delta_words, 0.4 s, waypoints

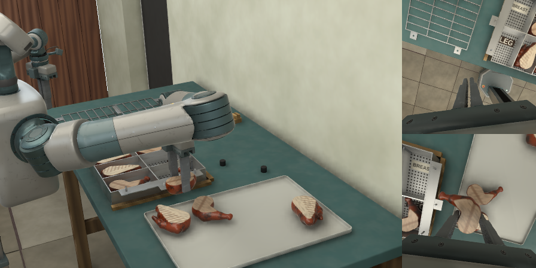R -104 809 1471, 1 100 -1, 52 -1 -85, 59. L -631 730 1996, 0 100 0, 78 0 -63, 7. Base. Camera 929, -2 40 91, 100 5 0

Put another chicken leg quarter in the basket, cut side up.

R left 49 away 156 tipaway 1 cw 25 close 8 L right 0 tipaway 0 open 2 B500500500
